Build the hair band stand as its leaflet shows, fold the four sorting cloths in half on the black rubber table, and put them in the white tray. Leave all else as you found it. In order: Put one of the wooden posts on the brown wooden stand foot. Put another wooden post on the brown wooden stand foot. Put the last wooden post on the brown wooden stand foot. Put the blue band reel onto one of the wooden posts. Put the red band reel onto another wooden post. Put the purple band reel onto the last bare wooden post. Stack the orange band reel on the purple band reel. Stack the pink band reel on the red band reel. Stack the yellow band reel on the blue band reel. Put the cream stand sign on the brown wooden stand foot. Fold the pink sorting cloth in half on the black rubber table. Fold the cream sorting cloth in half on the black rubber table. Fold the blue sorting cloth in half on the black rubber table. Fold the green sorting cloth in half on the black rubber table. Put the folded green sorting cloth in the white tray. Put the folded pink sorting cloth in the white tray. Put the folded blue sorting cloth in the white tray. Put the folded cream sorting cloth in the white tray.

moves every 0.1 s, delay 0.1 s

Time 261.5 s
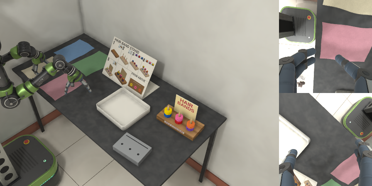C543 R404811577500600500400500497126t500425646i512575647m488574647e316791543 L336816630500600500568499573044t500531645i512470647m488470647e243791619

R499525500e500526500 L499526500e500526500
R499524500e501527500 L499525500e501526500
R499518499e501520500 L499518499e501520500
R499509499
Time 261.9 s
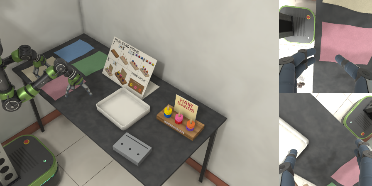C543 R404818578500600500400500497126t500425646i512575647m488574647e315798543 L336824630500600500568499573044t500531645i512470647m488470647e242798619

hold
hold
hold
L499503500
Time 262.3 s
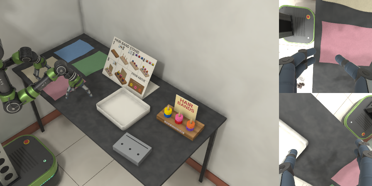C543 R404821577500600500400500497126t500425646i512575647m488574647e316801543 L336826630500600500568499573044t500531645i512470647m488470647e243800619

L500507501
L502515501
L503523501i500501500m500501500
L505530501t500499500
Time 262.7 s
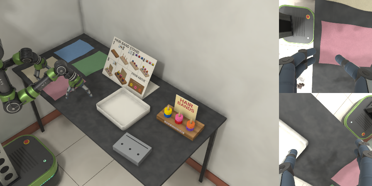C543 R404821577500600500400500497126t500425646i512575647m488574647e316801543 L336829630500600500568499573044t500531645i512470647m488470647e242800619

L506535501t500500501
L506538501t500496499i500503499m500504499
L506540501t500499500i500501500m500501500
L506540501t500499500i500501500
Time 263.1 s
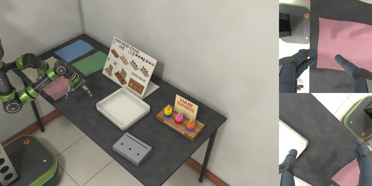C543 R404821577500600500400500497126t500425646i512575647m488574647e316801543 L338840631500600500568500573040t500529645i512472646m488472646e242800619

L506538501499500500500
L505532501
L503525501
L501518500
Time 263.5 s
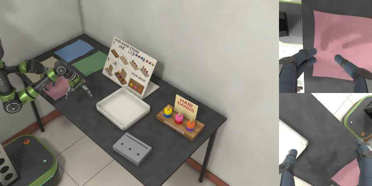C543 R404821577500600500400500497126t500425646i512575647m488574647e316801543 L340851631500600500568500573040t500529645i512472646m488472647e242800619

L499514500
L499511500
L499509500
L499506500
